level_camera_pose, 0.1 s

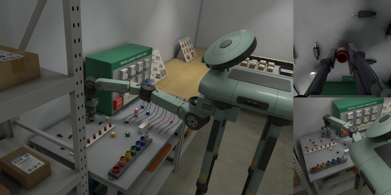R -308 816 1340, 0 100 0, -88 0 48, 25. Base. Camera 857, 3 43 90, 100 -8 0
R423704585500600500412500548025 B500500500

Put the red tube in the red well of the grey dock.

R423703585500600500412500548021
